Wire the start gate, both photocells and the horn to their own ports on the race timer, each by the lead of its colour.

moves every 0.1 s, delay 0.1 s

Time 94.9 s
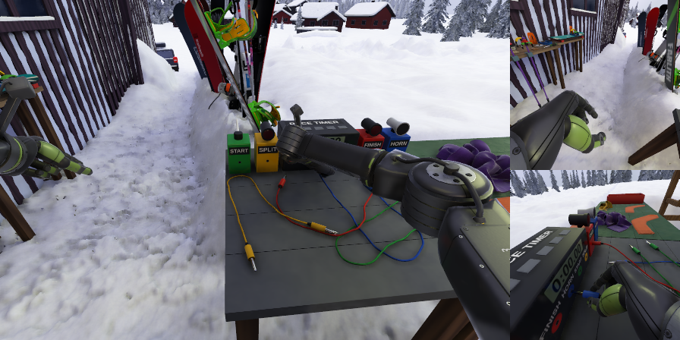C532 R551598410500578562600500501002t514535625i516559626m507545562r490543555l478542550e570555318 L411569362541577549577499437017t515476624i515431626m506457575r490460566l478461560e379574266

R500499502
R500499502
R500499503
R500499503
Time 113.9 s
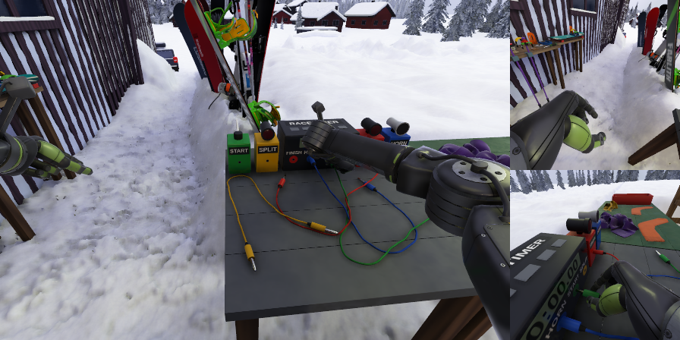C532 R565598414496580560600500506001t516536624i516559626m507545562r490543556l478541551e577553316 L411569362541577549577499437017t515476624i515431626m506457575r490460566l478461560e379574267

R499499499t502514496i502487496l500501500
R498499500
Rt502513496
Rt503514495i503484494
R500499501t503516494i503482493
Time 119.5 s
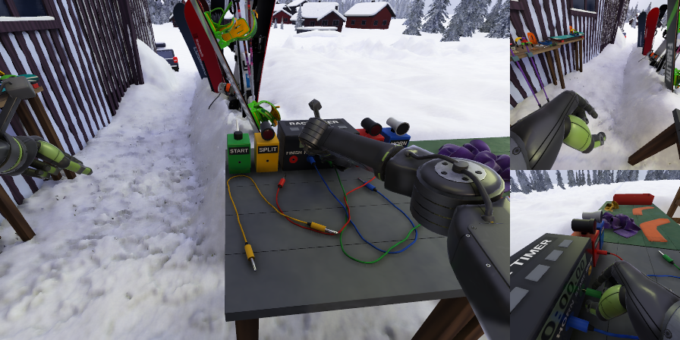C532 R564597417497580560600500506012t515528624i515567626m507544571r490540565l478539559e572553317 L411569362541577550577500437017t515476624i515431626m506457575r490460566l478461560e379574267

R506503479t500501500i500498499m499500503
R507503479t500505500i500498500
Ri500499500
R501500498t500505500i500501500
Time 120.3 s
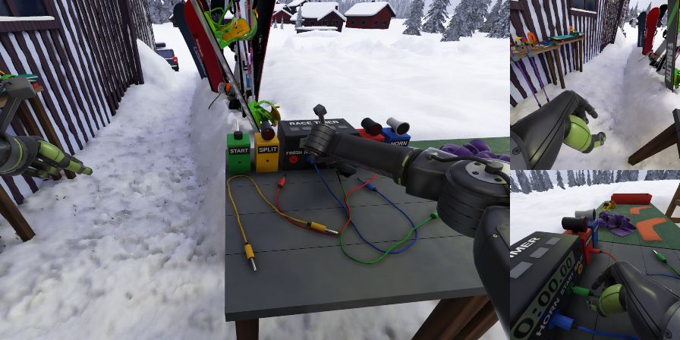C532 R566599411497580560600500506004t515536624i515566625m506544575r490540566l478539560e581552315 L411569362541577549577499437017t515476624i515431626m506457575r490460566l478461560e379574267

R500499501t500504500
R500499503t500504500
R500499504t500503498i500496499m500500499l501500499
R500500505t502506497i501493498m500500497r500500498l501500498
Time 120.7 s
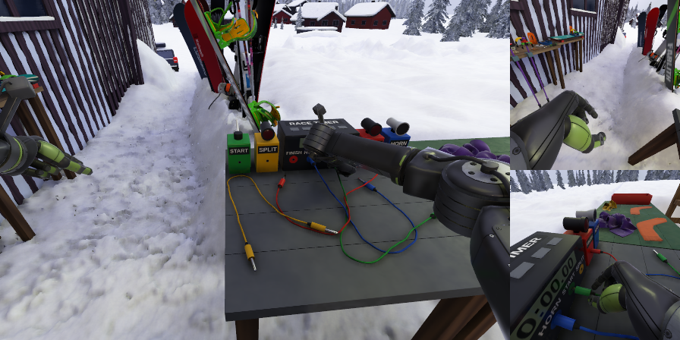C532 R565598412496580560600500506000t513540625i515566625m506544575r490540566l478539560e580553315 L411569362541577550577500437017t515476624i515431626m506457575r490460566l478461560e379574267

R501500506t503505498r500500497l500500497
R501500507m500500497
R500500508r500501498
R501500509t508505499m500500498l500501499
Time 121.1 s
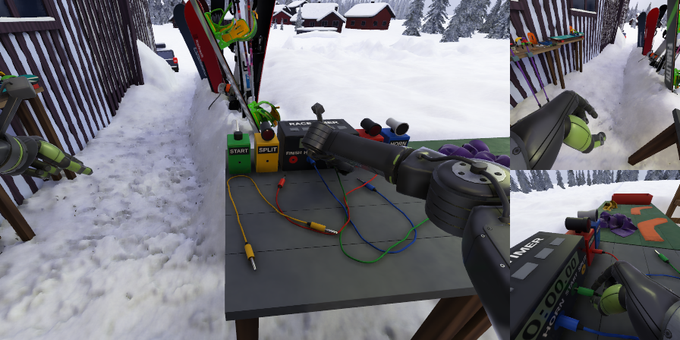C532 R565598414497580560600500506000t508540623i516563624m506544571r490540563l478539557e577553317 L411569363541576550577500437017t515476624i515431626m506457575r490460566l478461560e379574267

R501501510t510506499i500495499m500500498r500501499
R501501509t513507499i501494499r500500498l501501498
Rt510511497m500500498
R502499498t504512496i501492498m500500498r500500498
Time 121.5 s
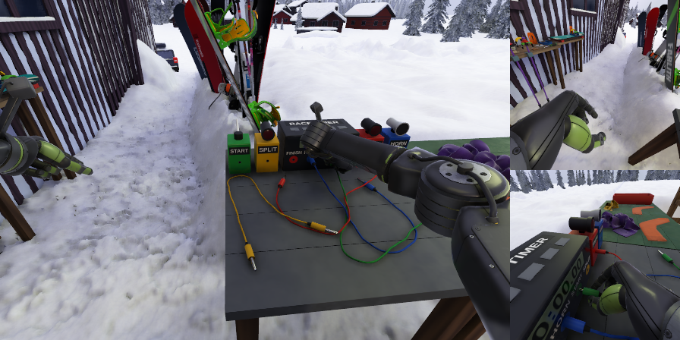C532 R565599416496580559600500506000t514538624i516564625m506544569r490541561l479540555e574554317 L411569363541577549577499437017t515476624i515431626m506457575r490460566l478461560e380574267

R503498492t503513495i501491497m500500498l500500499
R503499491t502514495i501489496m500500498r500501498l500500499
Ri502487496m500500498l500501498
R502498496t501515494i502486496m500501498r499501498
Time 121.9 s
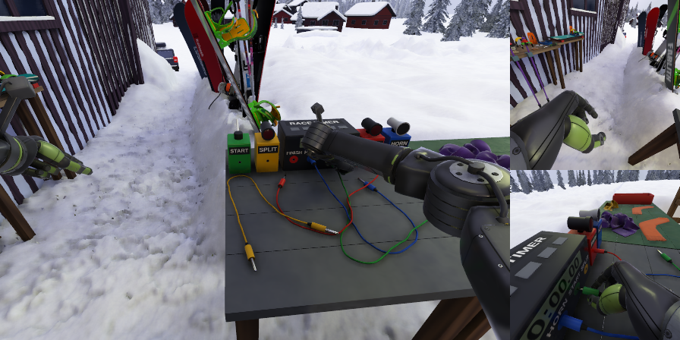C532 R565599414496580560600500506000t516539624i516564625m506544567r490542559l479540554e577553316 L411569362541577549577499437017t515476624i515431626m506457575r490460566l478461560e379574266

Rt501516494i502485496
Rt501517493i502484495m500500498r500501498l500500499
Rt500518493i502483494m500500498l500500499
hold
hold
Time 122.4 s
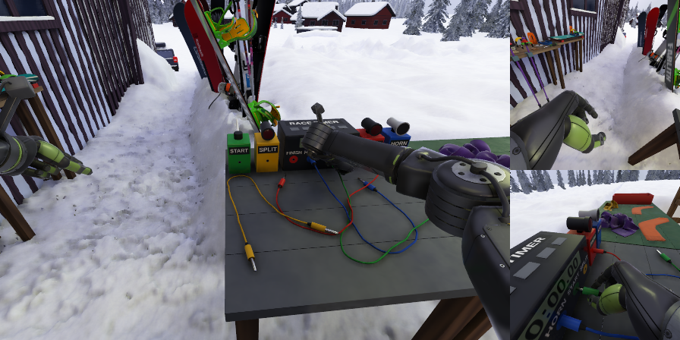C532 R565599414496580560600500506000t516539624i516564625m506545564r490543557l478541552e577553316 L411569362541577549577499437017t515476624i515431626m506457575r490460566l478461560e379574266

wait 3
Rt500512496i502489497
Rt500503499i500497499
Rt500499500i500502500
Rt500497500i500504500
R501499499t500497500i500504500
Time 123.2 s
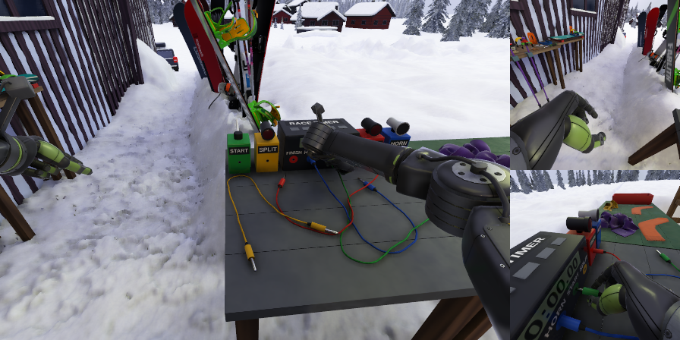C532 R565599414496580560600500506002t515538624i516565625m506545563r490543557l478541552e577553316 L411569362541577550577500437017t515476624i515431626m506457575r490460566l478461560e379574266

Ri500502500
Ri500498500
Rt500494500i500497500m500499504r500498502l500499502
Rm500500506r500497504l501498503
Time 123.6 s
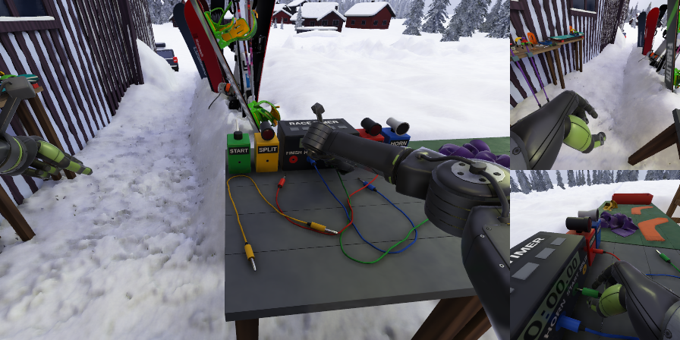C532 R565599414497580560600500506006t515535624i516567625m506545563r490543557l478541552e577553316 L411569362541577549577500437017t515476624i515431626m506457575r490460566l478461560e379574267

Rt500494500m500499506l501498503
Ri499500500m500500504r500499506l501498503
Rm500501503l501499503
Rm500500502l500500502
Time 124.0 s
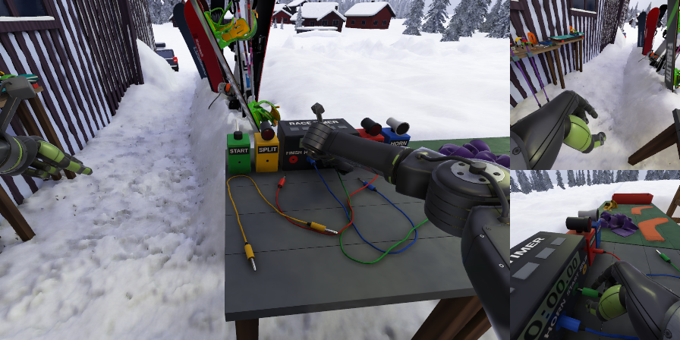C532 R565599414497580560600500506011t515528624i515566625m506544570r490540563l479539556e577553316 L411569362541577549577499437017t515476624i515431626m506457575r490460566l478461560e379574267

R501499496m500500502r500500502l500500502
R503499486m500500502
R504499480m500500502l500500502
R503499486m500500502
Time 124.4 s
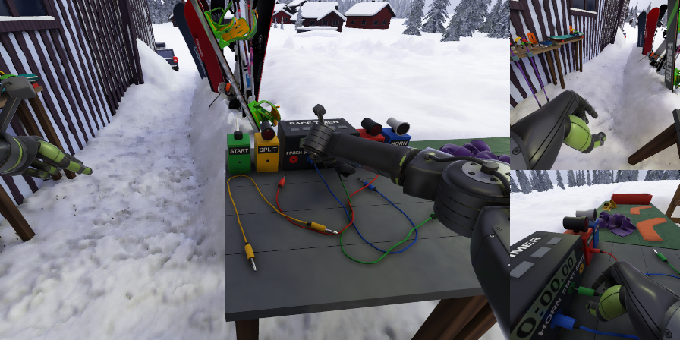C532 R566599410497580560600500506011t515528624i515566625m506544572r490540565l479538558e580553315 L411569362541577549577499437017t515476624i515431626m506457575r490460566l478461560e379574266

hold
hold
Rt500505500i500496500
R500499500
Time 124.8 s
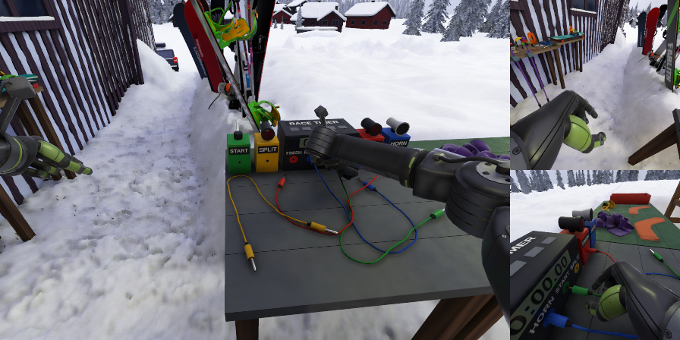C532 R566599408497580560600500506011t515528624i515566625m506544574r490540565l479539559e583552314 L411569362541577549577499437017t515476624i515431626m506457575r490460566l478461560e379574267

R500499500i500496500
Rt500504500i501495500
Rt500504500
Ri501495500
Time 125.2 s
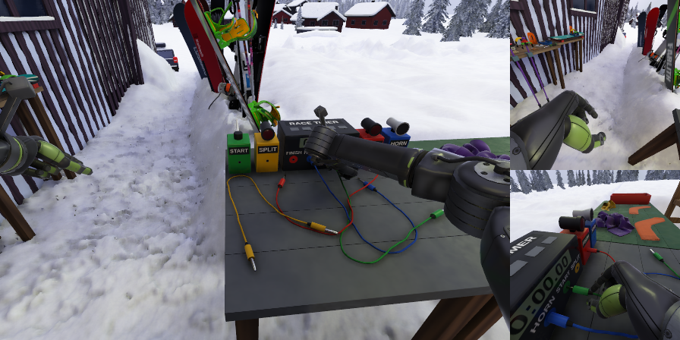C532 R566599408496580560600500506003t515534624i516560625m506544574r490540565l479539559e583552314 L411569362541577549577500437017t515476624i515431626m506457575r490460566l478461560e379574267

Rt500504500i500495500
Rt500504500i500495500
Rt500504500i500501500
Rt500502499i501496499
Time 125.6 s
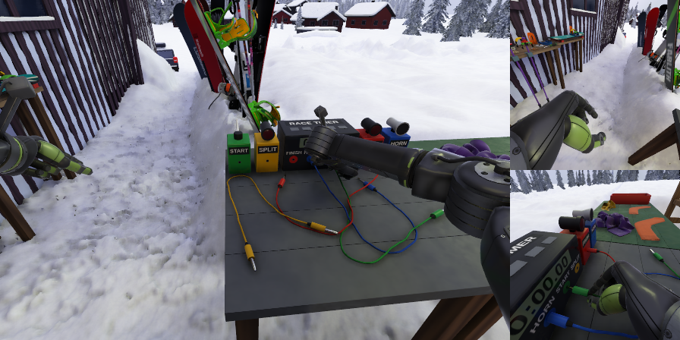C532 R566599408497580560600500506000t515538625i516557626m506544574r490540565l479539559e583552314 L411569362541577550577500437017t515476624i515431626m506457575r490460566l478461560e379574267

Rt501509497i502488496m500500498r500501499l500501499
Rt502515494i503481493m500500497r500500497l501500497
Rt502519492i504479491m500500497l501501497
Rm500500497r500500497
Rm500500497r500500497l501500498
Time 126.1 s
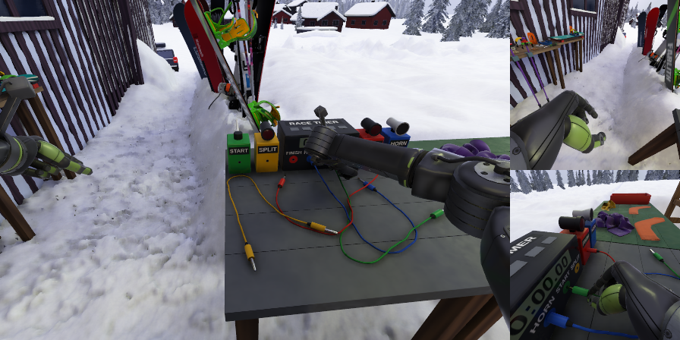C532 R566599408497580560600500506000t515539624i516555626m506544571r491540563l479539557e583552314 L411569362541577550577500437017t515476624i515431626m506457575r490460566l478461560e379574267

Rm500500497l500500498
Rm500500497r500500497l500500498
hold
Rm500500497r499501497l500501498
R500499500
R500498501
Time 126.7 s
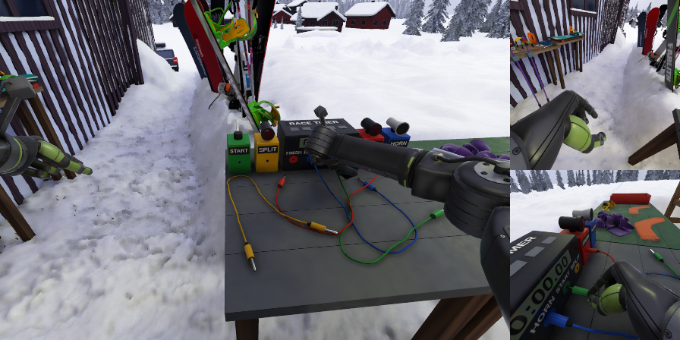C532 R566599408497580560600500506000t515539624i516555625m506544566r490540558l479540553e583552314 L411569362541577549577500437017t515476624i515431626m506457575r490460566l478461560e379574267

R500497502m500501498r500501499l500501498
R500497504
R500498505
R500499506m500500499r500501499
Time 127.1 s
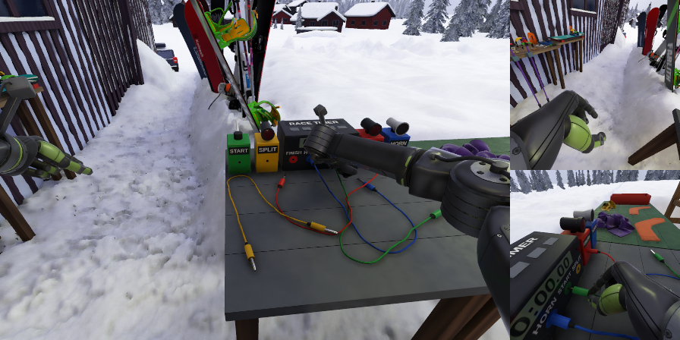C532 R566598410497580560600500506000t515539624i516555625m507545564r490541557l478541551e582552315 L411569362541577550577500437017t515476624i515431626m506457575r490460566l478461560e379574267

R499499506
R499499506
R499499508
R499499509
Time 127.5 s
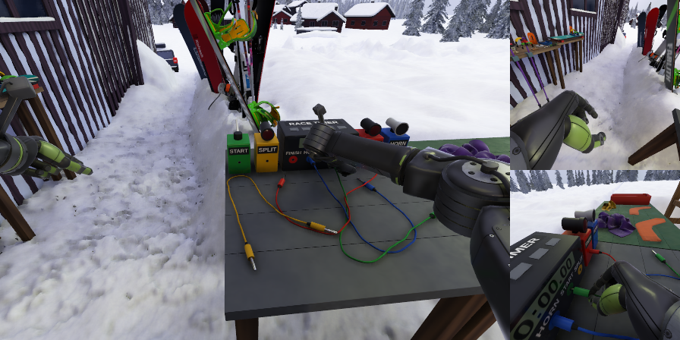C532 R566598412497580559600500505000t512539624i516555626m507545563r490542556l478541551e580553316 L411568363541576550577500437017t515476624i515431626m506457575r490460566l478461560e379574267

R498499509
R497500510
R497500509
R498499508
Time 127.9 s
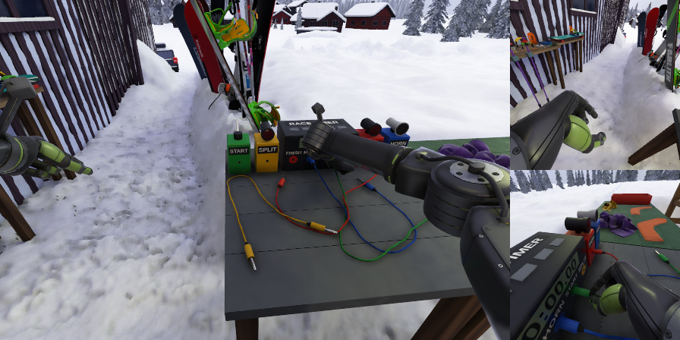C532 R565599414497580559600500505000t512539623i516555626m507545563r490542556l478541551e577553316 L411569363541577550577500437017t515476624i515431626m506457575r490460566l478461560e379574267

R498499509
hold
R498499507
R498500505
